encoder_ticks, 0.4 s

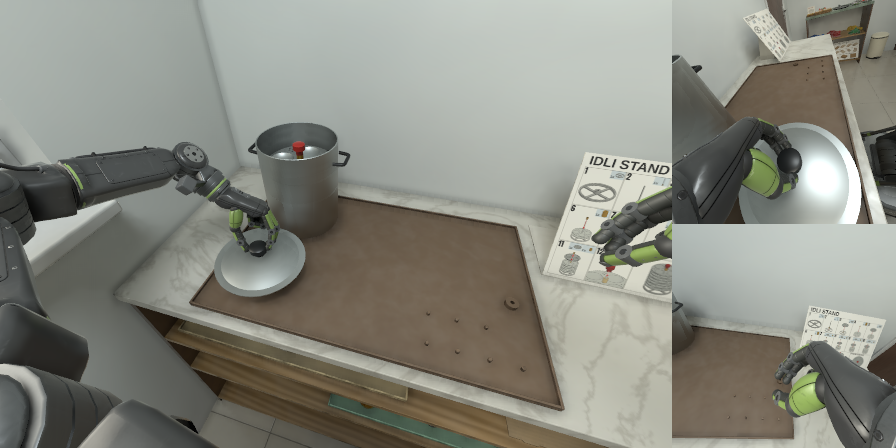R joints 109 64 -77 128 -96 79 -94, 423 -169 1203, 6 41 -91, 98 -18 -1, 14, tips 15 32 124, 24 61 125, 6 62 126, -10 40 66, -21 39 60. L joints 97 72 -115 79 141 -67 -57, 431 372 968, -30 -23 -93, -59 81 0, 32, tips 15 -23 124, 24 -71 125, 6 -69 125, -10 -41 57, -22 -41 52. Torso joints 466. Base. Camera 100 34 1440, 67 29 -68, 40 -92 0
3290,2778,1168,3505,956,2943,975,14,15,32,124,24,61,125,6,62,126,-10,40,66,-21,39,60,3150,2867,744,2945,3650,1286,1399,32,15,-23,124,24,-71,125,6,-69,125,-10,-41,57,-22,-41,52,466,0,0,2048

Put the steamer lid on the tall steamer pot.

3289,2778,1167,3504,954,2942,974,14,15,33,124,24,61,126,6,62,125,-10,41,66,-21,39,60,3305,2987,795,3099,3506,1308,1755,17,17,-46,117,23,-58,122,6,-58,121,-10,-43,55,-21,-42,51,466,0,0,2048
